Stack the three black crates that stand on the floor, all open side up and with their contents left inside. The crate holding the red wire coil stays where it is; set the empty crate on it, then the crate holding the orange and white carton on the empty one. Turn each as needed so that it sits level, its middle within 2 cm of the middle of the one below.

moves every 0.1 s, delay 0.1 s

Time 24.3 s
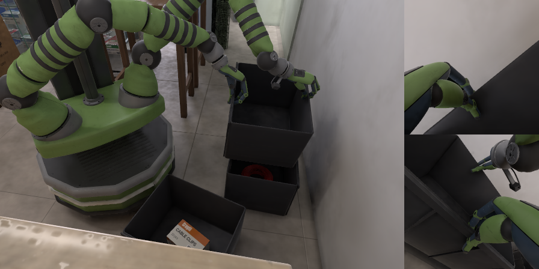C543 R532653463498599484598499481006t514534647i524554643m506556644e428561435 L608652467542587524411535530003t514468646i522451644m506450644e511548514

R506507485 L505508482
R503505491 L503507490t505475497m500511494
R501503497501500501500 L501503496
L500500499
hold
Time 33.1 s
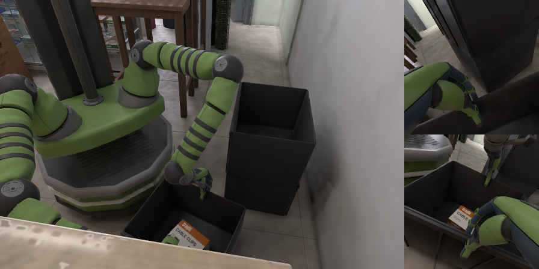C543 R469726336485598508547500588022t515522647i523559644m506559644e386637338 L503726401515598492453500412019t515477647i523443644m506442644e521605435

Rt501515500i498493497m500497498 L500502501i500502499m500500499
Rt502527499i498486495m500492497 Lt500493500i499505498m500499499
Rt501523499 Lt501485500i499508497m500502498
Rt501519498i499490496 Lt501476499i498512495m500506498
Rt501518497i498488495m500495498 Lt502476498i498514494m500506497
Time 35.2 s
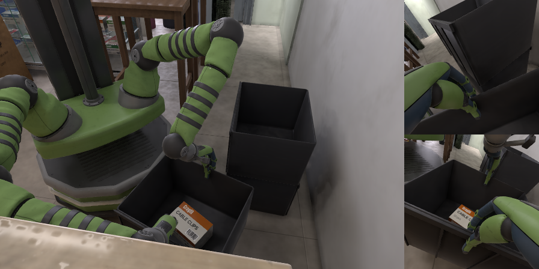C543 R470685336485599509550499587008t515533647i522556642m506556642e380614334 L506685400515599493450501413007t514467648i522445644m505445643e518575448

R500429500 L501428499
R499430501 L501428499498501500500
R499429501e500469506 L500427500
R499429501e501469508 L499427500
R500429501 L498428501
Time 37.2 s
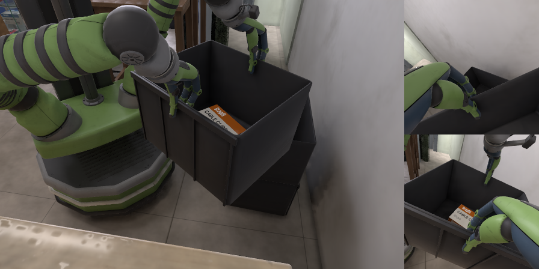C543 R486592371488598513574500567008t515533647i522555642m506556642e386565354 L540592421512599489426501432007t514467648i522445644m505445643e486530500

R520494564499522500500 L554492520498523500500
R521496565500522500500 L552494518499523500500
R522497565500522500500 L549495517499522500500
R523497564500521500500 L547496515499522500500
R524497563499520500500 L545496514498521500500
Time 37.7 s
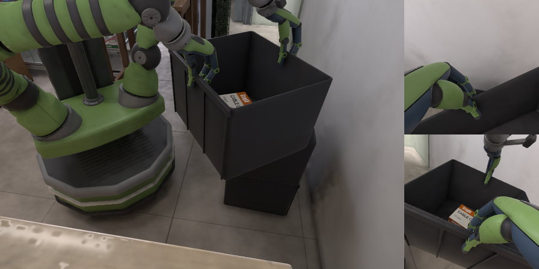C543 R497591401493598517593500537007t516533648i522555642m506556642e385551366 L565591429507599485407501462007t514467648i522445644m505444643e481528507

R525497563499520500500e517479539 L543496513498521500500
R526497562499520500500 L541495513498520500500
R528497561500520500500 L539496512499520500500
R530497560499519500500 L538496513499519501500
R531497560500518500500 L537497514499518501500
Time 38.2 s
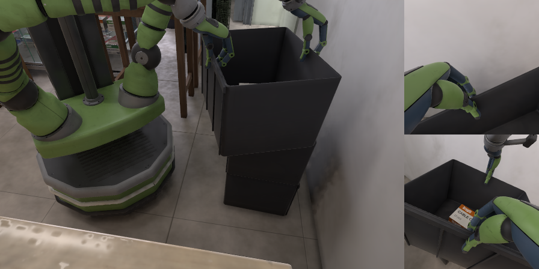C543 R510591428499598517600500508007t516534648i522555642m506556642e394543385 L583591434502599484400501491007t514467648i522445644m505445643e485530508

R533498559499517500500 L536497516499517501500e523513505
R534498558500516500500 L534498517499516501500
R534500556499514500500 L533499519499515501500
R533501552500512500500 L532500520499513501500
R531503546500510500500 L529501519499511501500
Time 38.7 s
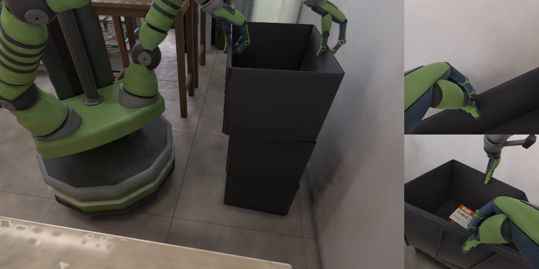C543 R524591450503599517599500487007t516534648i522555642m506556642e406543403 L597591441499599484401501512007t514467648i522445644m505444643e492534510

R528504538500508501500 L526502519499508501500
R523506530500505501500t501516498 L521505517499505501500e521516509
R517508522 L517506517e519515511
R511508514 L511507513e515513511
R505507508500500500500 L506505508e511510508
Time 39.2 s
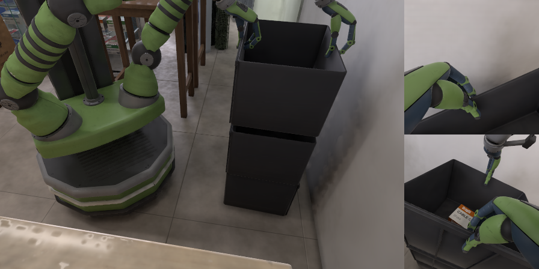C543 R536596465504599517598500478006t515535648i522556642m506556643e420551421 L607596449497598483402501521007t514467648i522445644m505445643e501540514

R501503503
hold
hold
hold
L499495501500501502500
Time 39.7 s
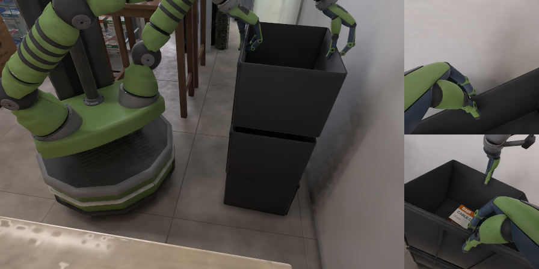C543 R536597465505599516598499478006t515535648i522555642m506556642e420552422 L608597450497598483402501521007t514467648i522445644m505445643e502541515

hold
R497497501
R497497501501500502500
hold
hold
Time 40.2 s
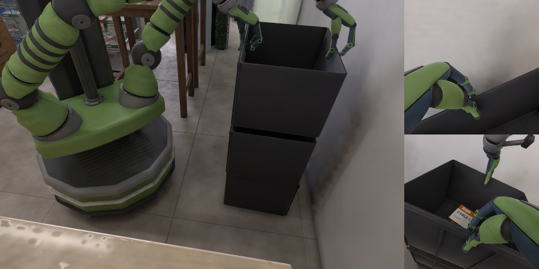C543 R536597466504598517598500478006t515535648i522556642m506556643e420552422 L608597450496598483402500522007t514467648i522445644m505445643e503542515

L499495500
hold
R498498500
R497500499 L498497500
R496503499500500500500 L498499499
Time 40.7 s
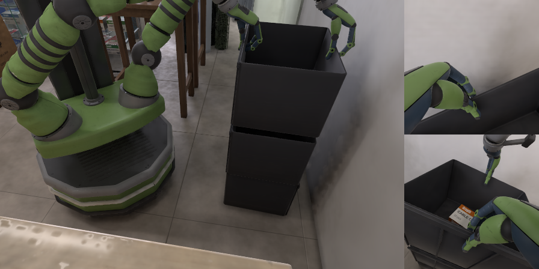C543 R536597466504598517598500478006t515535648i522556642m506557643e421552422 L608597450496598483402500522007t514467648i522445644m505445643e503542515

R496507499 L497503499501500501500e504504504
R496509500e500500493 L497505499e505505504
R497510500 L498508500t503479497m500507497e505505505
R498510499 L499508501e504504503
R498509500 L499507500e504504502
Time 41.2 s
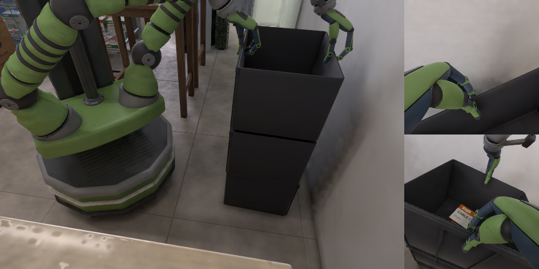C543 R536602465504598517598499478006t515535648i522556642m506557643e420552420 L608602449497599483402501522007t514467648i522445644m505445643e503542516

R498508500 L499505500e504504502
R498505500 L499503500e504504501
R498503500 L499501500e503504501
hold
hold
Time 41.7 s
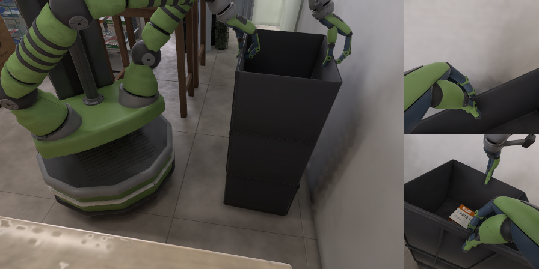C543 R535604465505598517598499478006t516535648i522556642m506557642e420552419 L607604449497598483402501522007t515467648i522446644m506445643e503542517

L499500501
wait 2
R498503500500500500500t500507499i499493498m500497499 L499503501500500501500t501490499i499509497m500504499
Rt500501500i500499500m500499500 Lt499500500i500501500m500501500
R498502500t500499500i500501500m500501500 L499502501t500501500i500499500m500499500
Rt500499500i500502500m500502500 L499501501t500501500i500498500m500498500
R499500500t500498500i500502500m500502500 Lt500501500i500497500m500497500
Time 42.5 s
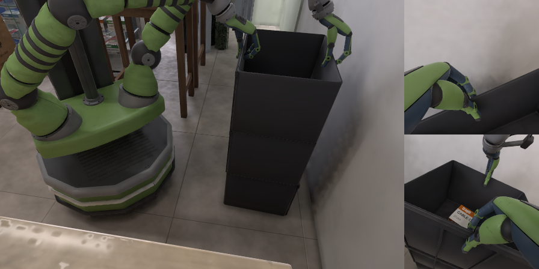C543 R535604465506598517597498478010t515533648i522558643m506558643e420551419 L608604449498598482402501522012t514471648i522444644m506444643e503542517

R499498500t500500501i500500499m500501500 L499499501t500499500i500499500m500499500
R499492500t500491501i500506500m500506500 L499493500t500507500i500493500m500494500
R498486500t500480499i500512501m500512501 L499486500t501517499i500488500m500488500
R498476501t500478498i500515502m500513501 L499476500t501523498i500485500m500485500
R498468500i501509501 L498467501t501515498
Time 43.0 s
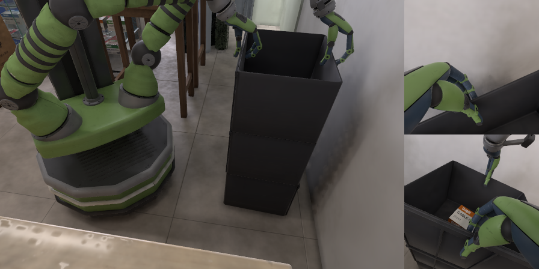C543 R535602465505598517597499478033t515519648i522567643m506567643e420552419 L608602449497598483402500522033t515482648i522434644m506434643e504543516

R495455500 L494454501t500506499i501495500
R489445498t500497499 L489444503
R478442496 L478442505e482488501
R468446493 L469447509e475485506
R463459493 L463458510e468482508
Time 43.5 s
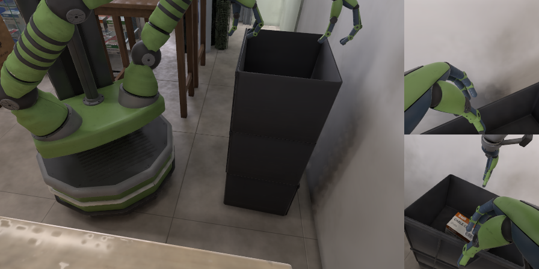C543 R530580464505598517597499478050t515508646i523573644m506573644e415547421 L602580451497598483402501522050t515492646i523427644m506427643e498538516

R464470493 L464470510e465480502
R471483494 L472481508e468482496
R479490496 L480489505e475486493
R488495498 L489494503e486492495
Le494497498
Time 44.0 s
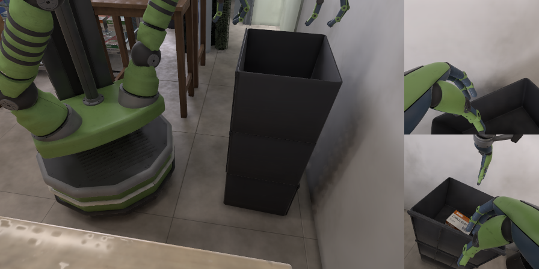C543 R518572462505598517597499478050t515508646i523573644m506573644e405539417 L591571454497598483402501522050t515492646i523427644m506427643e485531515

hold
L498499500
hold
hold
hold
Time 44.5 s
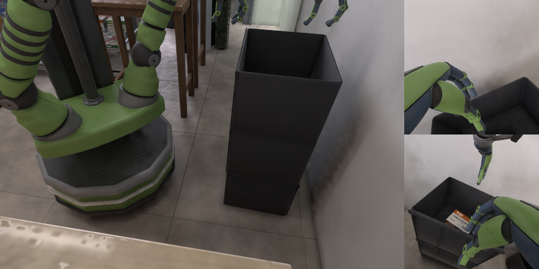C543 R518572462505598517598499478050t515508646i523573644m506573644e405539417 L591571454496598483402500522050t515492646i523427644m506427643e484531515

hold
hold
hold
hold
hold
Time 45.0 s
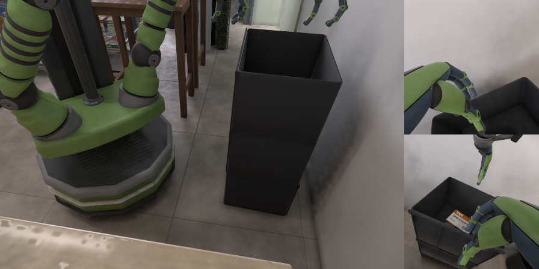C543 R518572462505598517598499478050t515508646i523573644m506573644e405539417 L591571454496598483402500522050t515492646i523427644m506427643e484531515

done
